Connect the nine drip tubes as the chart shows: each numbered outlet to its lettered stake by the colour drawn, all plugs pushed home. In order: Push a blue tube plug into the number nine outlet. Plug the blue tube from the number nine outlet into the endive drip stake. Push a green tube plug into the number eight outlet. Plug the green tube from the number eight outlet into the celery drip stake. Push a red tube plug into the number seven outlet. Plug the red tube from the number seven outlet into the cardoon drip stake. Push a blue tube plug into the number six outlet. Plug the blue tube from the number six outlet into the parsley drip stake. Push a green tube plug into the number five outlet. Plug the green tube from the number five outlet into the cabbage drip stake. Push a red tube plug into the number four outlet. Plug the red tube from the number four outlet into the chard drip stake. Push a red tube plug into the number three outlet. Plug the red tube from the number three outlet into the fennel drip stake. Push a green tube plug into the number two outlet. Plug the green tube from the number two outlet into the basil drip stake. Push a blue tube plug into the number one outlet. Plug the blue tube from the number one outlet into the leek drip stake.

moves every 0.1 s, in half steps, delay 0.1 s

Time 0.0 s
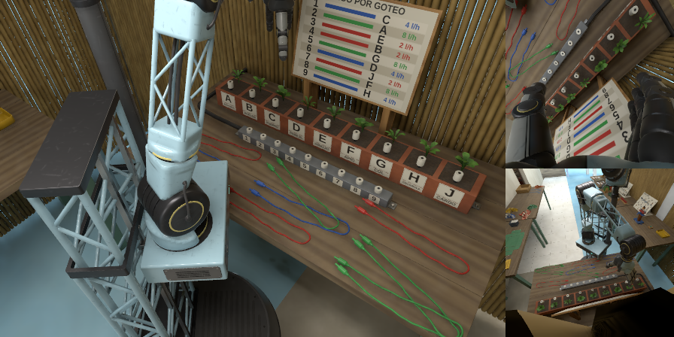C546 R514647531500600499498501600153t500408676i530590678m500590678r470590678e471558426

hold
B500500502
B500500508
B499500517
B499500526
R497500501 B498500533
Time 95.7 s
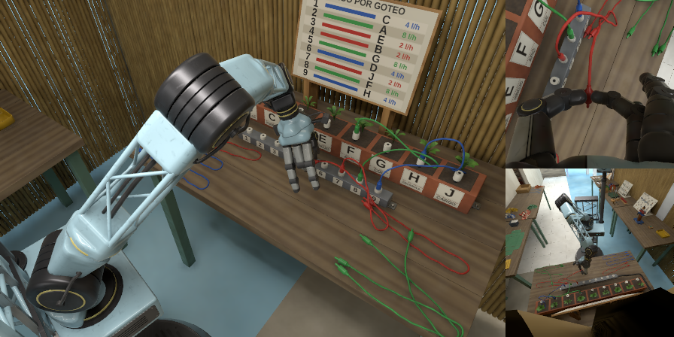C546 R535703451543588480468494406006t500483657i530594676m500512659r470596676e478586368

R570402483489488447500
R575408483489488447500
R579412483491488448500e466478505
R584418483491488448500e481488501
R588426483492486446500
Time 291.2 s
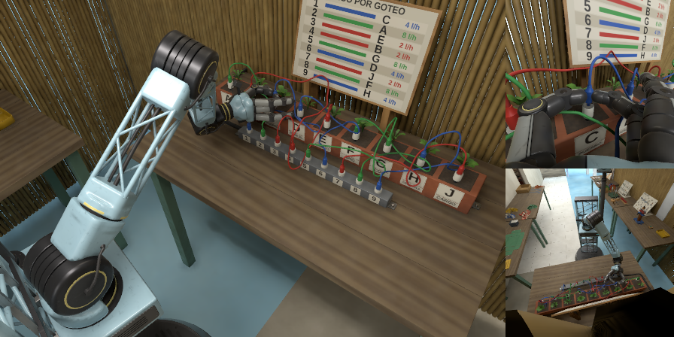C546 R508701534589500545545500411007t500483657i530595677m500513660r470594676e458608434

Rt500517490m500473482
R500506500t500518489m500473481
R500508500m500472481
R501512498
R501514498
R500516500
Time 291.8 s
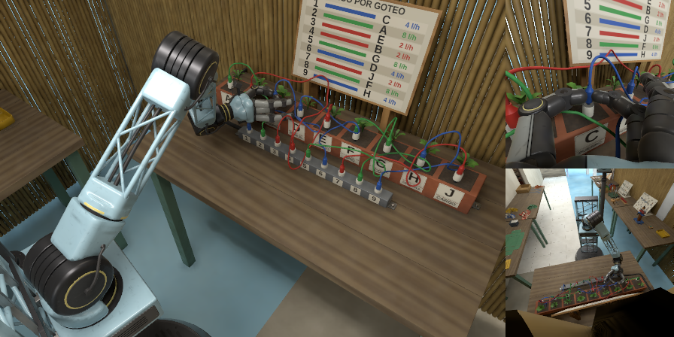C546 R508702534589500545545500411006t500484658i530595676m500513660r470594676e458609435

R500518500
R500520500
R500522500
hold
hold
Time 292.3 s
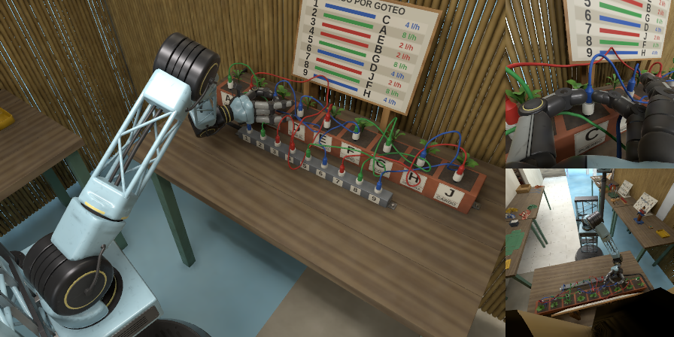C546 R508704534589500545545500411006t500484658i530595676m500513660r470594676e459610436

R500510500i500500501
R500508500t500512492i500505498m500479486r500506497
R500506500t500496499i500515492m500500496r500519490
Rt500482501i500522486m500519501r500520489
R495504497t500478502i500524484m500524502r500522486
R489496494t500479503i500518487m500524503r500518486
R480486492t500489501i500509493m500511501r500518485
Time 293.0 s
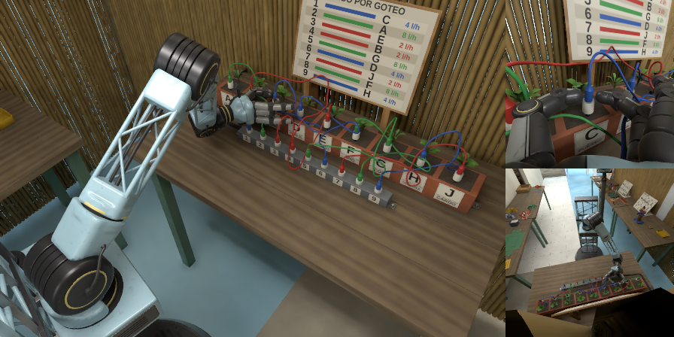C546 R508704533589501545545500411037t500469659i530619662m500529661r470616665e458610435

R471478491500500500500t500495500i500503497r500514487
R451466486498498504500t500498500i500501499r500510490
R433454474496498507500t500500501e477446470
R415452455494498511500t500501500r500502498
R407460440493498512500r500499501
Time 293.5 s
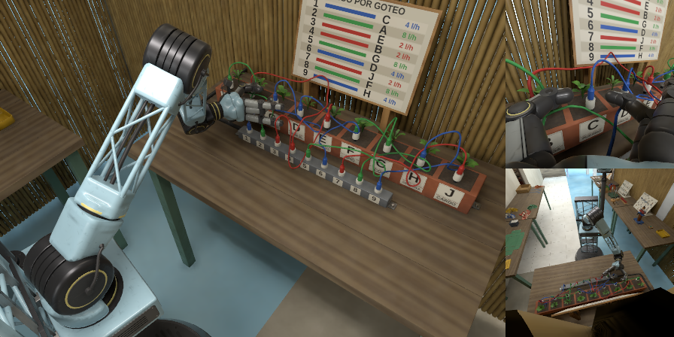C546 R498697530589503546546499411052t500461659i530625657m500536661r470632650e454602432

R406472426493498514500r500498502
R410484417491498513500r500496504
R419496410491498513500r500495505
R422504407493500514500r500495505
R428510408493502514500
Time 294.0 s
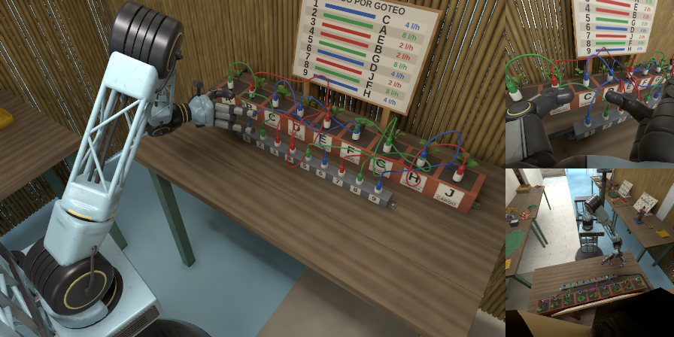C546 R475692511586516548549499413051t500462659i530625657m500536661r470628653e445585419

R438514416493502514500
R450516431493502512500
R462516444494502511500
R474512459495504509500
R484508474495502506500
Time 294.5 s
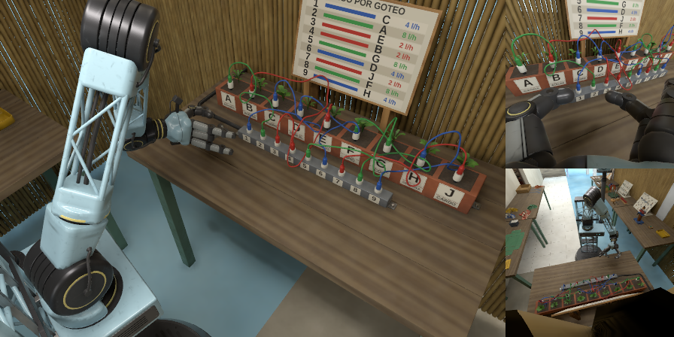C546 R459695491584528547549500413051t500462659i530625657m500536661r470625657e438576412

R493504487
R500502496499502502500e505502498
R500500500
hold
hold
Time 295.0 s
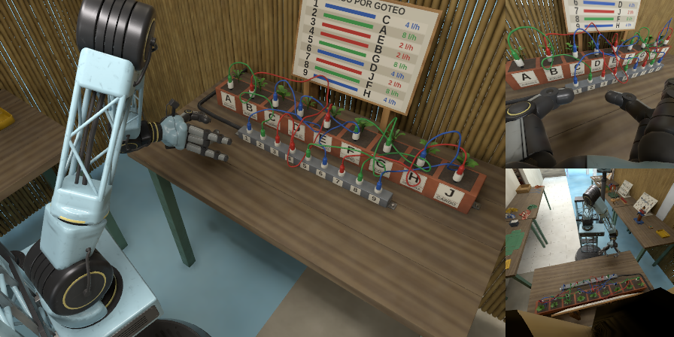C546 R457696488584532545548500412051t500462659i530625657m500536661r470625657e438575410

hold
hold
hold
hold
hold
